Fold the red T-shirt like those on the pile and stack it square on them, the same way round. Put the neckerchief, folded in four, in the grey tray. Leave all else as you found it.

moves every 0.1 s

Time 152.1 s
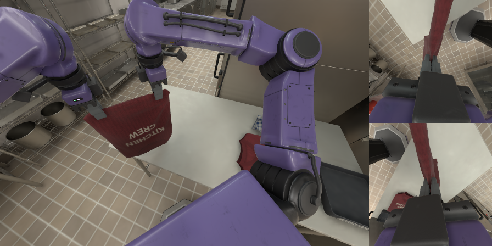C552 R477574339496600509453490588008e562533324 L434574316495599509547510412007e390548247 E472552

R503498495500505500500 L499499502500505500500
R504498492500508500500 L498499504500508500500
R505498490500510500500 L498498505500510500500
R505498488500511500500 L498498506500511500500
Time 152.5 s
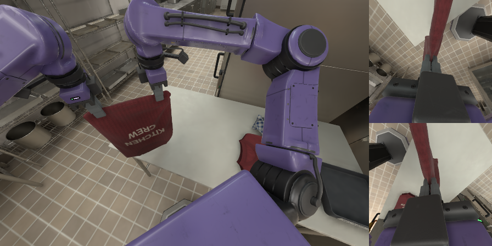C552 R479574336496600509461490592008e563531322 L433574317496600509539510408007e390550248 E472552

R505497488500512500500 L498498506500512500500
R505498488500512500500 L498498506500512500500
R504498488500512500500 L499498506501512500500
R504499488500512500500 L500499506501512500500
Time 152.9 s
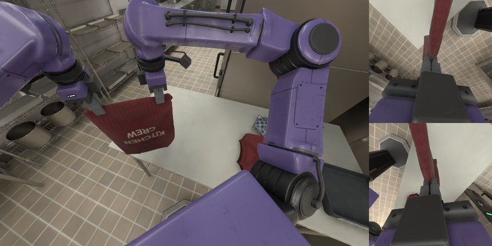C552 R480573332498599510474490596008e565528320 L433573319497599510525510404007e391551250 E472552

R503499488501512500500 L500499507501512500500
R503500487500512500500e502494495 L500499507500512500500
R503499487500512500500e502495496 L500500507500512500500e503501504
R503500487500512500500 L501500506500512500500
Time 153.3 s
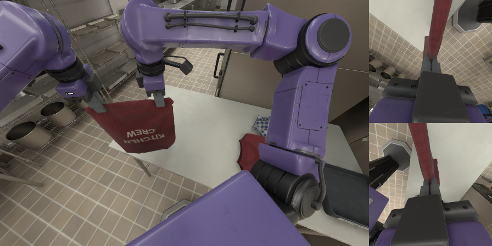C552 R481573328499599510488490599008e565526318 L433573322499599510512510401007e392553252 E472552

R503499488500512500500 L501500507500512500500
R502500487500512500500 L501499506500512500500
R502499487500512500500 L501499507500512500500
R501500487500511500500 L501499506501511500500
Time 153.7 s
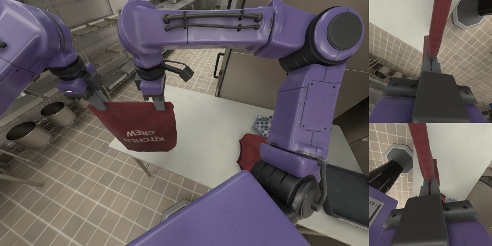C552 R482573323500599511502489599008e566523316 L433573324501600510497510401007e393554253 E472552

R501500488500510500500 L502500506501510500500
R501500491500508500500 L502500504500508500500e503499503
R501500493500506500500 L502500503500506500500e502497501
R501499496500504500500 L501500502
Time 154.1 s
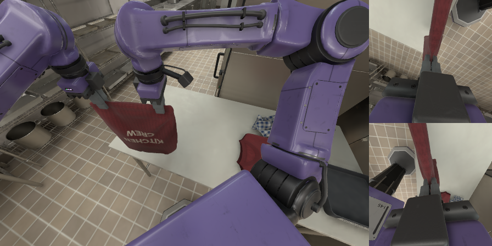C552 R482573321501599511511489599008e566521313 L434573326501599510489510401007e394554255 E472552

hold
hold
hold
hold
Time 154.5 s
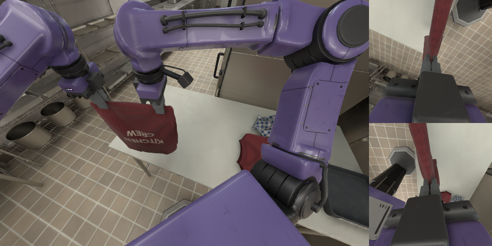C552 R482573320502599511512489599008e565520313 L434573326502599510488510401007e394554255 E472552

B500500499
B501500494
B502500485
R500500500 L500499500 B503500475
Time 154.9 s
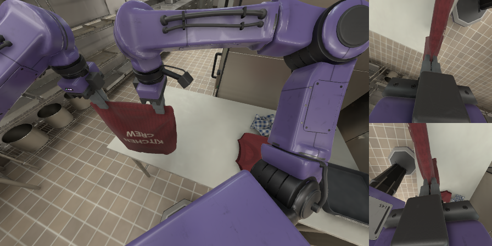C552 R482573320502599511512489599008e565520314 L434573326502599511488511401007e394554254 E472552

R501500501 L501499501 B504500465
L502499501 B506500456
L502500501500501501500 B507500448
R502500500 B508500441
